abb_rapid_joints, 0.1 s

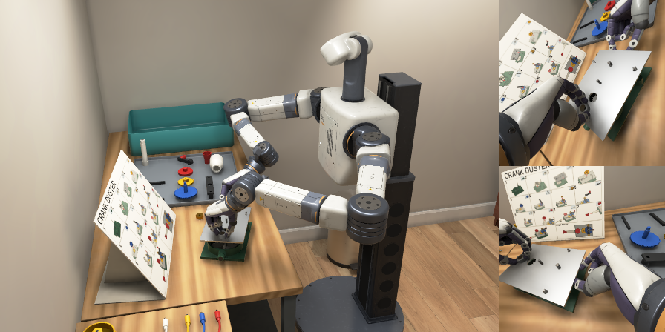R joints 79 26 -99 125 18 -74 146, 481 72 64, 21 68 -70, 95 -30 -1, 10, tips 14 30 124, 15 65 125, 7 44 72, -10 41 64, -21 39 58. L joints 82 67 -82 110 91 -53 -8, 534 239 86, 3 -1 -100, -65 76 -3, 16, tips 15 -32 123, 23 -62 124, 5 -64 124, -10 -43 56, -22 -42 51. Torso joints 609. Base. Camera 677 1453 926, -16 -88 -45, -98 20 -2
T_ROB_R: MoveAbsJ [79.3,25.9,-99.4,125.2,18.0,-74.1,146.0], vmax, fine, tool0;
T_ROB_R: g_MoveTo 9.6;
T_ROB_R: Set_thumb [14.1,29.7,123.9];
T_ROB_R: Set_index [15.0,65.0,125.1];
T_ROB_R: Set_middle [6.7,43.5,72.0];
T_ROB_R: Set_ring [-9.7,40.7,64.3];
T_ROB_R: Set_little [-21.1,38.9,57.8];
T_ROB_L: MoveAbsJ [81.9,67.0,-82.2,109.7,91.1,-53.0,-8.4], vmax, fine, tool0;
T_ROB_L: g_MoveTo 16.1;
T_ROB_L: Set_thumb [15.3,-31.7,123.0];
T_ROB_L: Set_index [23.3,-62.0,124.0];
T_ROB_L: Set_middle [5.3,-63.6,124.4];
T_ROB_L: Set_ring [-10.4,-43.2,56.0];
T_ROB_L: Set_little [-22.1,-41.8,50.9];
Set_torso [609.2];
Set_base [0.0,0.0,0.0];

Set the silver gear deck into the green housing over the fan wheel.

T_ROB_R: MoveAbsJ [77.9,25.7,-100.4,124.4,15.7,-73.3,146.5], vmax, fine, tool0;
T_ROB_R: g_MoveTo 10.2;
T_ROB_R: Set_thumb [15.3,29.1,124.1];
T_ROB_R: Set_index [15.5,64.1,125.4];
T_ROB_R: Set_middle [6.6,43.7,71.5];
T_ROB_R: Set_ring [-9.8,40.9,63.7];
T_ROB_R: Set_little [-20.7,38.9,57.3];
T_ROB_L: MoveAbsJ [80.6,67.0,-82.7,110.0,89.9,-51.4,-8.2], vmax, fine, tool0;
T_ROB_L: g_MoveTo 1.1;
T_ROB_L: Set_thumb [16.7,-52.7,115.0];
T_ROB_L: Set_index [22.5,-57.7,122.8];
T_ROB_L: Set_middle [5.3,-50.6,118.5];
T_ROB_L: Set_ring [-10.8,-42.7,55.6];
T_ROB_L: Set_little [-21.4,-41.0,51.4];
Set_torso [610.3];
